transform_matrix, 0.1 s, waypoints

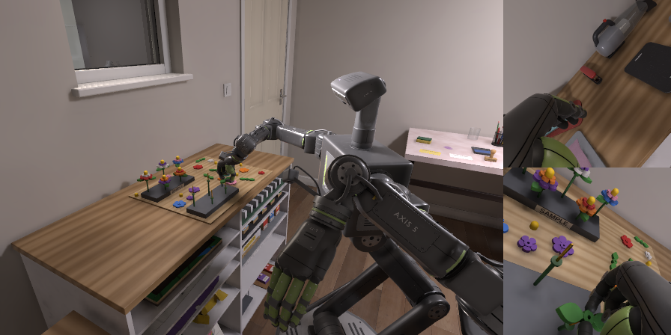R 439 -303 86, 1 -3 -100, 63 -78 3, 3, tips 18 33 106, 19 58 107, 6 45 65, -10 42 57, -22 41 52. L 336 455 236, 0 0 -100, -77 -64 0, 96, tips 15 12 123, 21 -106 124, 4 -106 125, -13 -107 122, -28 -104 102. Base. Camera 449 826 637, -10 -91 -40, -99 10 1
right matrix: 0.776 0.631 0.008 0.439 0.631 -0.775 -0.027 -0.303 -0.011 0.026 -1.000 0.086; gripper: 0.003; thumb: 0.018 0.033 0.106; index: 0.019 0.058 0.107; middle: 0.006 0.045 0.065; ring: -0.010 0.042 0.057; little: -0.022 0.041 0.052
left matrix: 0.640 -0.768 0.000 0.336 -0.768 -0.640 0.002 0.455 -0.001 -0.002 -1.000 0.236; gripper: 0.096; thumb: 0.015 0.012 0.123; index: 0.021 -0.106 0.124; middle: 0.004 -0.106 0.125; ring: -0.013 -0.107 0.122; little: -0.028 -0.104 0.102
base: 0.000 0.000 0.000

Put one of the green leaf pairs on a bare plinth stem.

right matrix: 0.773 0.635 0.006 0.439 0.635 -0.773 -0.011 -0.303 -0.002 0.013 -1.000 0.078; gripper: 0.000; thumb: 0.018 0.041 0.103; index: 0.020 0.049 0.103; ring: -0.010 0.041 0.058; little: -0.021 0.041 0.052
left matrix: 0.640 -0.768 0.001 0.336 -0.768 -0.640 0.003 0.454 -0.002 -0.002 -1.000 0.236
base: 0.000 0.000 -0.001
